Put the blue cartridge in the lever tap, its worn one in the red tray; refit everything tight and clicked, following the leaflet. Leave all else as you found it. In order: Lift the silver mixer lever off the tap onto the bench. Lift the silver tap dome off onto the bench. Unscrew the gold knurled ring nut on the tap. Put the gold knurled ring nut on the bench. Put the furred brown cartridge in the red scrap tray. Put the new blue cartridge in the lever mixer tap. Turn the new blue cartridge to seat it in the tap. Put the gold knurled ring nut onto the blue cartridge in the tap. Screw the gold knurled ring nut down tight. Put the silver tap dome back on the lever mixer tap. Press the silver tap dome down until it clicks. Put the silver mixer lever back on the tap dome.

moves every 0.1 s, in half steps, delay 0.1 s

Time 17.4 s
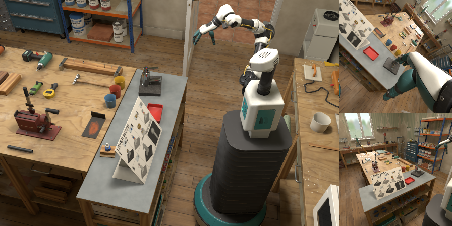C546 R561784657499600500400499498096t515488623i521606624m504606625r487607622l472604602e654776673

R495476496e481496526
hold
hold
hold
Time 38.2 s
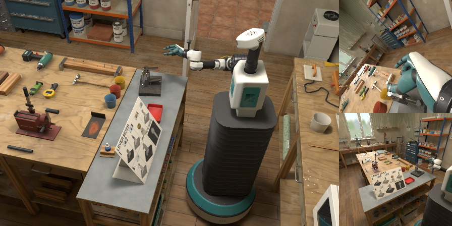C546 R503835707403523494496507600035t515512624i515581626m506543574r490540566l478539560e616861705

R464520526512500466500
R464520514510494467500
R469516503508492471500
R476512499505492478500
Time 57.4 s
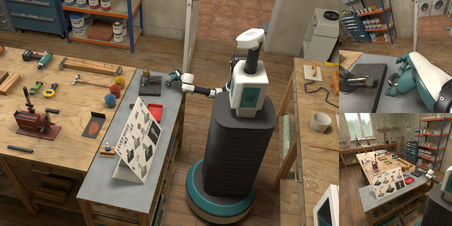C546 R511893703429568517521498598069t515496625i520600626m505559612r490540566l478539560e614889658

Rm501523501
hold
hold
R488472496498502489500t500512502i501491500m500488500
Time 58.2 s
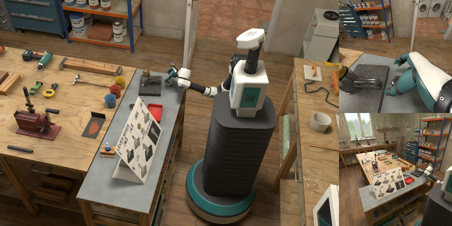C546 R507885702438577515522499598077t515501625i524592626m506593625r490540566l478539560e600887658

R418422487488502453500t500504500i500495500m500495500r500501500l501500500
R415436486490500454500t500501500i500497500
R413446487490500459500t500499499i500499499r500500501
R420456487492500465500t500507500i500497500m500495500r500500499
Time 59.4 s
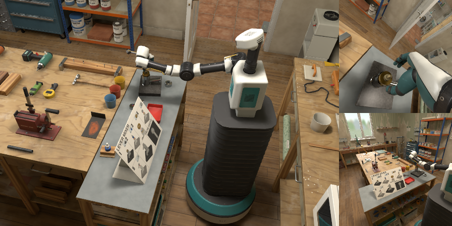C546 R469860697500600500523500597067t515506624i523588626m506588626r490540566l479539560e539833651

hold
hold
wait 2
R505496497
hold
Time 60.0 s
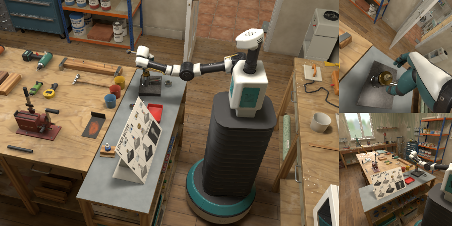C546 R469860697500600500523500597067t515506624i523588626m506588626r490540566l479539560e539834651

hold
hold
R503520498
R503542498500498500500
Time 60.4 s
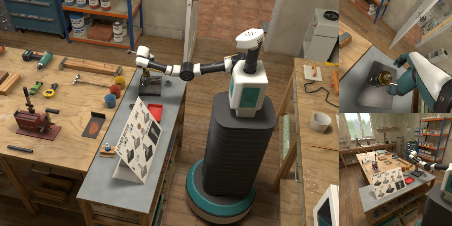C546 R470861697500600500523500597067t515506624i523588626m506588626r490540566l479539560e539834651

R503552498
R502542499t500507500i500495499m500494499
R502536499500500500500t500513500i500489499m500488499
R503532498t500513500i500488500m500488500
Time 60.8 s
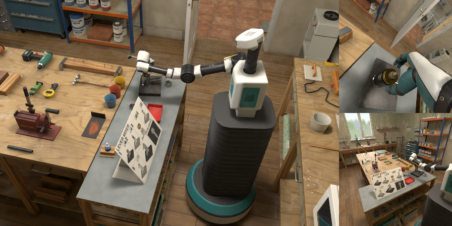C546 R470871698500600500522500598060t515510624i523584625m506584625r490540566l479539560e540838651

R503518498t500501500i500499500m500499500
Rt501508499i500497500m500498499r500500499l500500499
R503498498t502523495i499490498m500491497r500500497l500500497
Rt503536489i499481497m500483495l501500497
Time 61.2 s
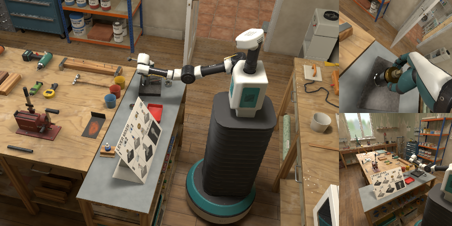C546 R470875697500600500522500598044t515517624i523577625m506577625r490540565l479539559e541840650

Rt503536488i499482496m500484495r500500497l501501497
R504496500500492500500t503537488i498480496m500482495r500500497l501501497
R503496501500476500500r500500497
R502496499500462500500r500500497l500500498
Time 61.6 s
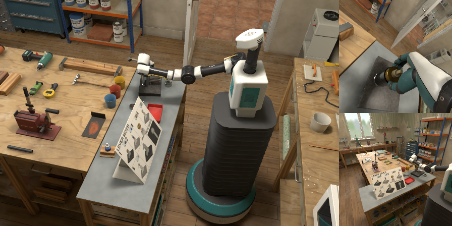C546 R470875697500600500518500598041t515519624i524575625m506575624r490540561l479540555e541841650

R503496498500458500500t503538487r500501497l500500498
R503496498500444500500
R502496499500418500500r500501498l500501498
R502498499498398501500
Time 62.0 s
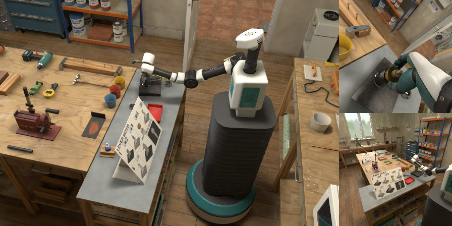C546 R470874697501600500483500598041t515519624i524575625m506575625r490541558l479540553e546850651

R502498499498390501500
R502498499500388500500t502520496i499490499m500491498
R502498499500388500500t500499500i500499500m500499500r500500501l500499501
R503498498498386501500i500501500m500501500
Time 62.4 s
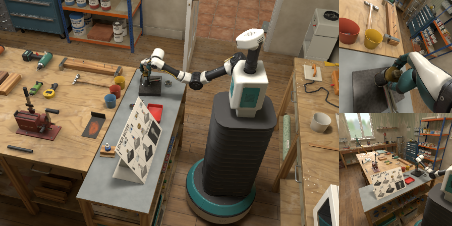C546 R470874698501600500419500559042t516518624i524576626m506575625r491541557l479541552e556861660

R502498496498386501500t499501500i500499500m500500499
R502498496498388501500t499504500m500499500r499499508l500499507
R502496496497388499500t500511499i499494499m500495500r499499507l501499506
R502496496497394499500t501521496i499489498m500491498r500500502l501500502
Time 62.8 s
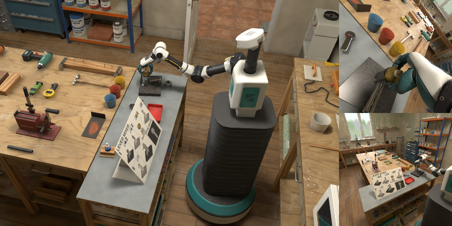C546 R470875698500600501401501484044t516517625i524577626m506576625r490540562l478539556e561859675

R502496496496408500500t502528493i498485497m500487497r500500497l501501497
R503496498497418499500t502526494i499487498m500488497r500500497
R502496496498432501500t501523495i499488498m500490498r500500497l500500498
R502496496498444501500t501520496i499490498m500491498l500500498
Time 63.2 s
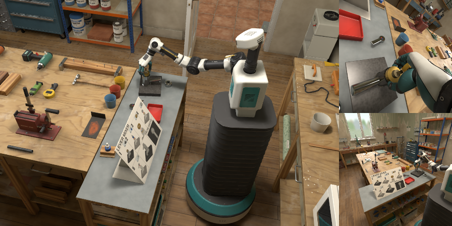C546 R470875698501600500430501429042t516519625i524576625m506575625r490540561l479540555e554845680

R504494495500476500500t500510498i499495499m500496499r500500499l500500499
R504494495500510500500t500501500i500501500m500501500r500500501l500500501
R503496498500544500500t500498500i500503500m500503500
R503496498500566500500t501497500i500505500m500504500
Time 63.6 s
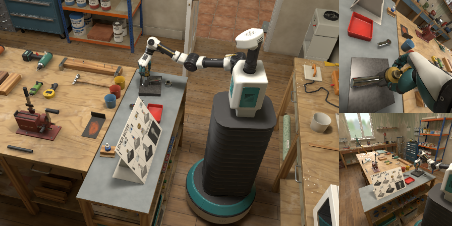C546 R470874698501600500437500423045t515517625i524576625m506576625r490540560l479539555e550838680

R505496497500578500500t501495500i499505500m500505500r500500502l501500502
R503496498501584502500m500503500l500500502
R501496497501590502500t500498500i500501500m501501500r500500503l500500503
R501496497500590500500
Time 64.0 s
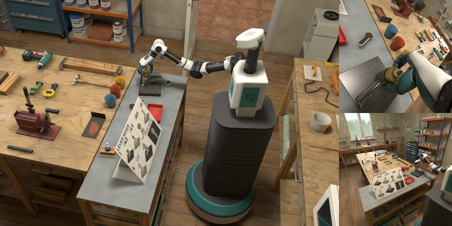C546 R470874698500600500405500467054t515512625i524582625m506581625r490540563l479539557e559853680

R502496496500582500500t500506500i500495500m500495500r500500503l500500502
R502496496500564500500
R502498496502534499500i500495500m500495500
R502496499502496499500t500504500m500498500
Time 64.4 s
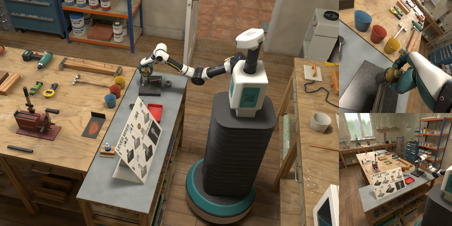C546 R470874697499600499402500518046t515516625i524577626m506578625r490540566l478539559e562862672

R503496501502462499500t501518497i499491499m500492498r500500498l501500499
R503496501500434500500t502532491i498485497m500485496r500500497l501500497
R502496499500416500500t502533489i498484496m500484495r500500497
R502496499500410500500t501530491i498483496r500500497l501500497
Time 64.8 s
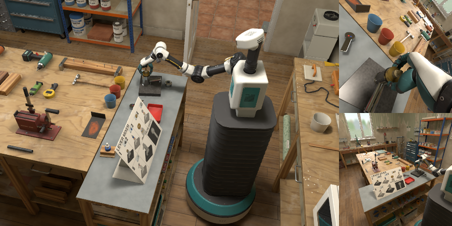C546 R470874697500600500401500488042t517519624i524576625m506576625r490540563l479539557e561859675

R502496499498412501500t500526493i499486497m500486496r500500497
R501496497498418501500t499522495i499488498m500488497r500500497l500500498
R501496497498422501500t499518496i499490498m500490498r500500497l500500498
R501496497500436500500t498515497i499492499m500492499l500500498
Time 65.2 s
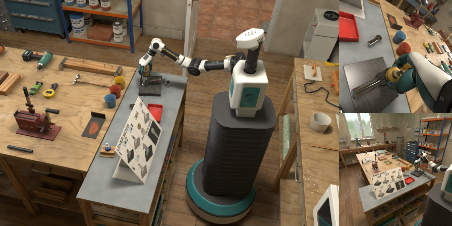C546 R470874698500600500424500435042t517518624i524575625m506576625r490540560l479539554e556848681

R503496498500452500500t498510498i499495499m500495499
R503496498500488500500t499504500i500498500m500498500r500500501l500500501
R503496498500522500500t500499500i500501500m500501500
R503496498501554502500t500498500i500503500m500503500
